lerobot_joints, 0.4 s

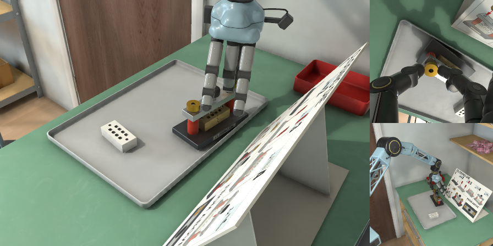R joints -11 50 -16 80 15 53 78, 849 22 105, -1 0 -100, 7 -100 0, 22, tips 0 -24 176, 30 118 163, 0 21 178, -30 121 160. Torso joints 517. Camera 968 -665 538, -24 74 -63, 95 31 0
{"j1.pos": -11.2, "j2.pos": 49.6, "j3.pos": -15.5, "j4.pos": 79.8, "j5.pos": 14.6, "j6.pos": 52.9, "j7.pos": 77.7, "grip.pos": 15, "thumb_x.pos": 0.0, "thumb_y.pos": -24.5, "thumb_z.pos": 175.9, "index_x.pos": 30.3, "index_y.pos": 117.8, "index_z.pos": 163.0, "middle_x.pos": 0.0, "middle_y.pos": 21.3, "middle_z.pos": 177.9, "ring_x.pos": -30.3, "ring_y.pos": 121.4, "ring_z.pos": 159.8, "t1.pos": 517.1}

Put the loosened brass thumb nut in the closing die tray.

{"j1.pos": -6.1, "j2.pos": 48.8, "j3.pos": -7.0, "j4.pos": 79.9, "j5.pos": 6.1, "j6.pos": 51.8, "j7.pos": 46.4, "grip.pos": 4, "thumb_x.pos": 0.0, "thumb_y.pos": -9.5, "thumb_z.pos": 169.9, "index_x.pos": 30.3, "index_y.pos": 105.7, "index_z.pos": 170.9, "middle_x.pos": 0.0, "middle_y.pos": 0.0, "middle_z.pos": 169.4, "ring_x.pos": -30.3, "ring_y.pos": 107.4, "ring_z.pos": 169.3, "t1.pos": 517.2}
